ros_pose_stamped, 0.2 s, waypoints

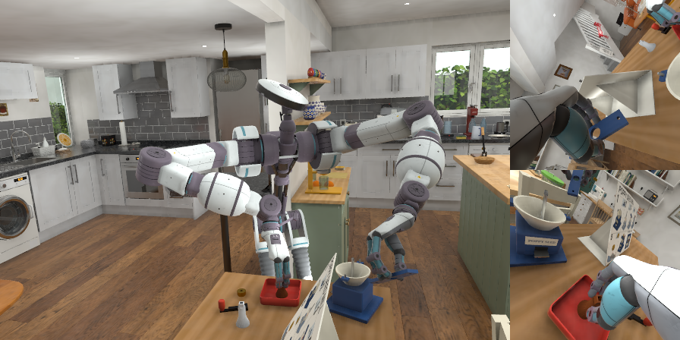R 605 -182 60, 0 0 -100, 99 -12 0, 17, tips 21 38 153, 34 76 155, 9 75 154. L 913 44 207, 62 -13 -77, -16 95 -28, 31, tips 22 -33 153, 34 -84 154, 9 -84 154. Base. Camera 1728 -460 691, -96 18 -20, 19 98 -5
right_pose: {position: {x: 0.6051, y: -0.1815, z: 0.0600}, orientation: {x: -0.748, y: -0.664, z: 0.001, w: 0.000}}
right_gripper: {position: 0.0171}
right_thumb: {thumb_x: 0.0213, thumb_y: 0.0380, thumb_z: 0.1532}
right_index: {index_x: 0.0339, index_y: 0.0765, index_z: 0.1547}
right_middle: {middle_x: 0.0086, middle_y: 0.0747, middle_z: 0.1539}
left_pose: {position: {x: 0.9126, y: 0.0437, z: 0.2072}, orientation: {x: -0.123, y: 0.934, z: -0.109, w: 0.318}}
left_gripper: {position: 0.0308}
left_thumb: {thumb_x: 0.0220, thumb_y: -0.0332, thumb_z: 0.1531}
left_index: {index_x: 0.0336, index_y: -0.0844, index_z: 0.1545}
left_middle: {middle_x: 0.0091, middle_y: -0.0844, middle_z: 0.1543}
base: {forward: 0.0000, left: 0.0000, turn_left: 0.000}

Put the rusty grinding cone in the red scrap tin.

right_pose: {position: {x: 0.6046, y: -0.1813, z: 0.0765}, orientation: {x: -0.746, y: -0.666, z: -0.001, w: 0.000}}
right_gripper: {position: 0.0300}
right_thumb: {thumb_x: 0.0212, thumb_y: 0.0330, thumb_z: 0.1532}
right_index: {index_x: 0.0339, index_y: 0.0835, index_z: 0.1547}
right_middle: {middle_x: 0.0087, middle_y: 0.0832, middle_z: 0.1539}
left_pose: {position: {x: 0.9117, y: 0.0431, z: 0.2085}, orientation: {x: -0.123, y: 0.933, z: -0.110, w: 0.319}}
left_gripper: {position: 0.0161}
left_thumb: {thumb_x: 0.0225, thumb_y: -0.0502, thumb_z: 0.1488}
left_index: {index_x: 0.0325, index_y: -0.0759, index_z: 0.1525}
left_middle: {middle_x: 0.0087, middle_y: -0.0772, middle_z: 0.1521}
base: {forward: -0.0001, left: 0.0000, turn_left: 0.000}
